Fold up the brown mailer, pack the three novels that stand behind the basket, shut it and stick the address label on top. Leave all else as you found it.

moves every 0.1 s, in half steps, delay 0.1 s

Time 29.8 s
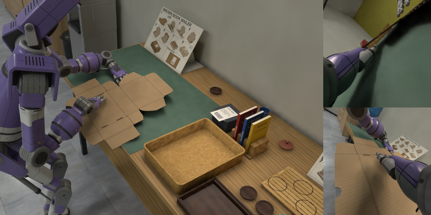C538 R427778590505597524520475595030t555604575i526643597m504653602r483643601e381758497 L459786662543586473449547572028t556396574i527359601m504348602r482355597e375743647

R494536506505510498500e495494479
R493538502503508499500r499502497e490496481 Lm500499500
R492538497r499502497e485496488
R492534497500502500500 Lm500501502
Rr500501498 Lm500500501
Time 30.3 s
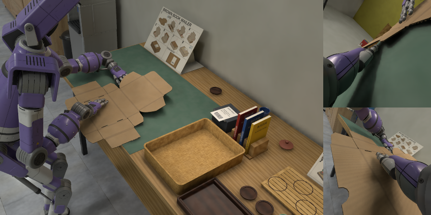C538 R426786592509596527527472592031t555604575i526644597m504655600r482645597e379757494 L459786662543586473449547572028t556396574i527359601m505347602r482355597e375743647

R495514496497500501500i501500499r501501498 Lm500499499
Rm502497503 Lm500501501
Ri501499501 Lm500504503
Rm502496504r501500498 Lm500498497
Rr501500499 L498496495503502497500i500497496
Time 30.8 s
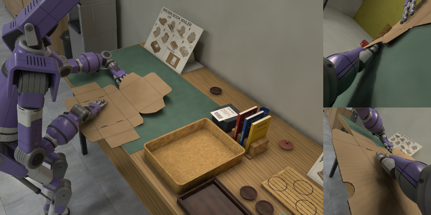C538 R425787591509596528528470591031t555604575i527645595m504655599r482646597e377757493 L459786662543586473449548572026t556396574i527360601m505352608r482355597e375743647

Ri500498502r501501497 L493492489510502491500i500496495
Ri500498502r501501497 L491484488518504485500i500496494
Ri500498503m501496505r500502495 L494476492524506479500i500496494m500496495
Ri499498503r500502495 L499472497528508474500i500497494m500496494r501500500
Rr500503493 L499472497528510474500i500500499m500496494
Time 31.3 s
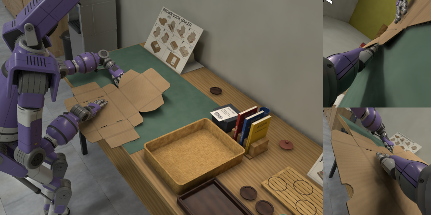C538 R425787591509595529528470591031t555604575i527644596m505656599r482647596e377757493 L458782660552584483457543579028t556396574i526358599m505350606r482355598e370746645

Ri499498502m501495506r500503493 L501470498529510472500m500496493
Rr500502495 L501468498527512471500m500496493
Ri499497503m501494507r500499502 L499470496526512473500i500500499m500496493
Ri499497504m501493508r500496507 L499468496528512474500i501496495m499497493r501499498
Rr500495508 L498468495528514474500m499501498
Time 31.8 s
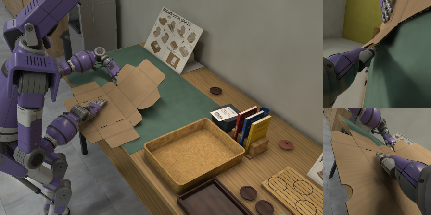C538 R425787591509595529528469591031t555604575i527644595m505656599r482649591e377756492 L459774660570571496474530592027t556396574i526361603m505347603r482356599e364748643

Ri499496504m501493509 L496466494528514474500m500500496
Rm500492509r500499502 L493466491529514478500m501498495
Ri499498502m500492509r500499501 L491466488529516478500m501496493r500500501
Ri499498503m500494506 L489468488529516478500m501496495
Ri499497503m500494507 L490468486529516478500m501497497
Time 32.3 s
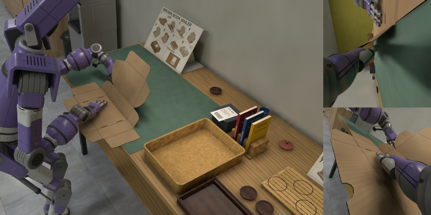C538 R425787592509595529528470591030t555604575i527643597m505654602r483645597e377756492 L458765659583555503491509599028t556396574i526359601m503347598r483355597e359749643

Ri499498502 L489470483531518479500
R501508496m500493507 L486472478531520479500m502499499
Ri500498502m500494506 L480474474530518481500m502499500
L471476469532518486500m502499500
Rm500493507 L463482466533514497500m502499501e465498498
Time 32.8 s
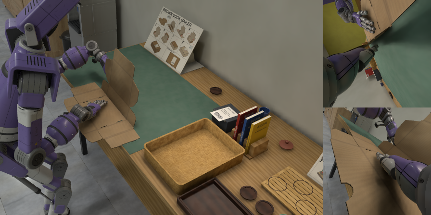C538 R425787591509595529528470591029t555604575i527643597m505654602r483645597e378757492 L455756653592539502505483598029t556396574i526359601m504345598r483355598e353749642

L458486462531510509500e463494502
L463492468522502521500
L469498479513492530500m501500500
Rm499493507 L471504486505486534500m500500501
L470508487503482535500t499499500
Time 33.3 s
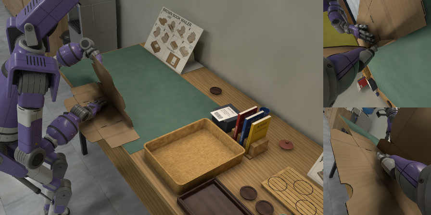C538 R425787591509595529528470591029t555604575i527642598m505653602r483645597e378757492 L446754646585551509511465593029t556397575i526359601m505346601r483355598e346747644

Ri499498502 L469512487498480535500
L468514489494478534500i501496495m499501501
Rm496493507 L475512491494484523500t500498497
Ri499498503m495493508 L487508495496492511500t501499497i501496494
Lt502499497i501496493
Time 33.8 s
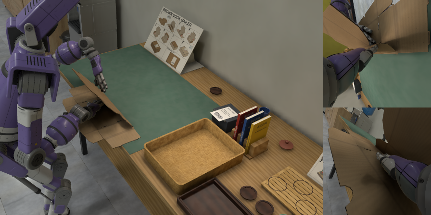C538 R425787591509595530527469591029t555604575i527642597m507653602r483645597e378756492 L438758645568570521504468595028t554396576i526360601m505347602r483355598e345744647

R503512499i499499502 Lt502499497i501496494
Ri499500501m495494507 Li500500499
L502500501t502500498i501498497
Ri499500500m495495506 Lt503501499i501497496
Rm495491509 Lt502501500i501496496
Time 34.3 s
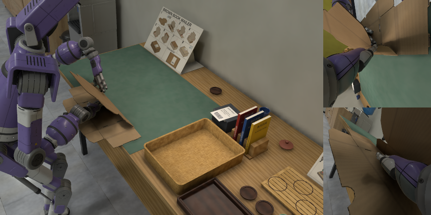C538 R425787591509595529527469591030t555604575i526643598m505654602r483645597e378756492 L438758644567571520505469595027t555395573i526359601m504346602r483355598e345744647

Ri500500499m495490510 Li500498498
Ri501500500 Li500498497
Rm496492507 Lt501501501i501498497
Li501498497
Rm496493506 Lt501501501i501499498
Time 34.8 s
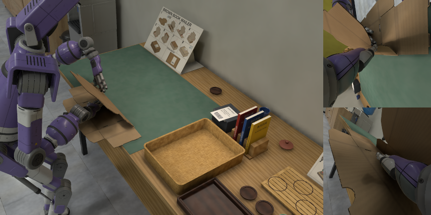C538 R425787591509595529527469591030t555604575i526644597m504653602r483645597e378756492 L438758644567571520505469595028t555395573i526359600m504346602r483355598e345744647

Ri500501499m496494506 L503498503501504490500t501501501i501498497e493508489
Rm496493506 L507492505505510474500t500501501i501497496
Rm496493507 L511488510506512464500t500501502i500497496
Ri500500499m496492508 L514488515503514461500t503502502
L520496526496510469500
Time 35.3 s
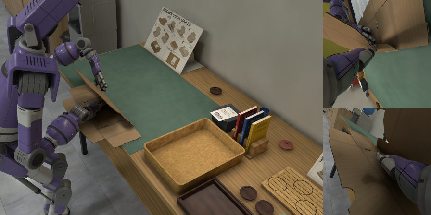C538 R425787591509595529527470592031t555604575i527645596m504654601r483645597e378757492 L440755645580558517505466594028t553396575i526359600m504346602r483355598e342746644

Ri500499500 L530504536486506478500
L535512544476496489500t502500499
Ri500499500m496492508 L534518548468488499500
Ri500501499m496492509 L528524548468482508500t500499499m500499499e538506501
L522528546468478512500m500499498
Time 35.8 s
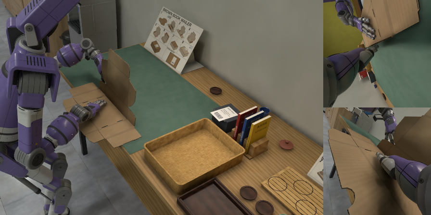C538 R425787592509595529527470591029t555604575i526643598m504653602r483645597e378757492 L447757655586551508500484599029t557397575i526359601m504346602r483355598e346747644

Ri501501498 L516538552471478515500t499499500m500501500
Ri501500498m497493507 L507550564471480517500t501500500m500501500
L497556569474482520500t499500500
Ri500501499 L489552566477486522500t498499500
Ri500501498 L486534552484490522500t499500500
